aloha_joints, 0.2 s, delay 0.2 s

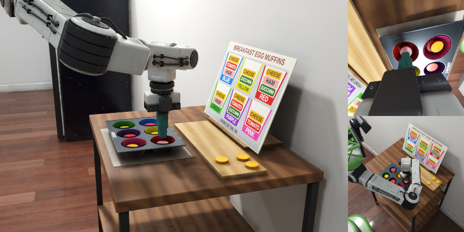R joints 60 77 -107 116 -109 81 -46, 680 4 56, 0 0 -100, -96 -28 0, 0. Torso joints 519. Base. Camera 699 -1043 442, 1 95 -31, 100 -1 0
[1.039, 1.341, -1.870, 2.020, -1.910, 1.407, -0.807, 0.00, 0.519, 0.000, 0.000, 0.000]

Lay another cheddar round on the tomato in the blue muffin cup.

[1.032, 1.356, -1.854, 2.015, -1.888, 1.420, -0.812, 0.43, 0.519, 0.000, 0.000, 0.000]
